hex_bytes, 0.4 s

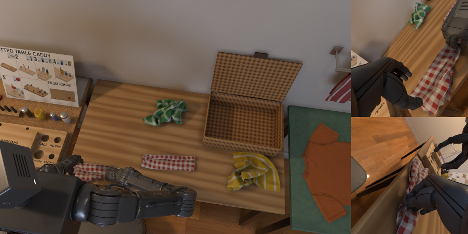R -285 1392 376, 4 97 25, -99 0 15, 0, tips 12 40 104, 17 43 106, 2 40 106, -10 38 102, -23 40 92. L -450 1319 401, 0 100 0, -41 1 -91, 49, tips 13 -9 104, 17 -70 105, 3 -70 106, -10 -70 102, -23 -72 92. Base. Camera 1420, 1 89 45, 100 -1 0

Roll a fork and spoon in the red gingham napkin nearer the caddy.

785810724800800800FFE7FA7C782080082080D80080D806800800800800800800800800800800800800647800800800800800800800800800800800800800800800800800800
